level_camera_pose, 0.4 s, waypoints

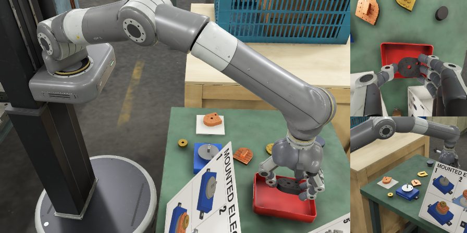R 292 683 500, 9 99 5, 97 -8 -21, 53, tips 0 -38 176, 30 31 177, 0 38 178, -30 36 178. Base. Camera 1586, -1 66 75, 100 2 0
R573671375509599505597492479053t500500500i500500500m500500500r500500500 B500500500

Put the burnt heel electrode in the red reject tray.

R573678375510599505597492479039t500513497i500500501m500487497r500493498
